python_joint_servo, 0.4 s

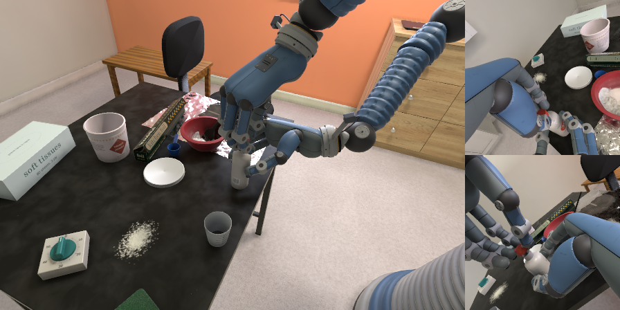R joints 70 10 61 74 -24 49 20, 819 139 80, 44 82 -36, 88 -47 1, 42, tips 26 41 198, 37 109 200, 7 109 199, -22 104 194. L joints 111 -11 21 65 114 60 -59, 827 143 170, 0 0 -100, -47 -88 0, 16, tips 27 -54 197, 37 -94 199, 7 -97 200, -22 -91 194. Torso joints 303. Camera 626 638 551, 32 -70 -64, -89 -46 5
right.servo_j([1.214, 0.179, 1.070, 1.293, -0.414, 0.854, 0.344])
right.gripper.move(0.042)
right.move_thumb(0.026, 0.041, 0.198)
right.move_index(0.037, 0.109, 0.200)
right.move_middle(0.007, 0.109, 0.199)
right.move_ring(-0.022, 0.104, 0.194)
left.servo_j([1.938, -0.188, 0.367, 1.133, 1.997, 1.052, -1.029])
left.gripper.move(0.016)
left.move_thumb(0.027, -0.054, 0.197)
left.move_index(0.037, -0.094, 0.199)
left.move_middle(0.007, -0.097, 0.200)
left.move_ring(-0.022, -0.091, 0.194)
torso.move(0.303)

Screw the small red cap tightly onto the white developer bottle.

right.servo_j([1.215, 0.180, 1.070, 1.293, -0.414, 0.853, 0.344])
right.gripper.move(0.027)
right.move_thumb(0.029, 0.069, 0.190)
right.move_index(0.036, 0.090, 0.195)
right.move_middle(0.007, 0.101, 0.196)
left.servo_j([1.939, -0.185, 0.369, 1.134, 1.998, 1.050, -1.030])
left.gripper.move(0.001)
left.move_thumb(0.027, -0.062, 0.195)
left.move_index(0.037, -0.091, 0.198)
left.move_middle(0.007, -0.094, 0.198)
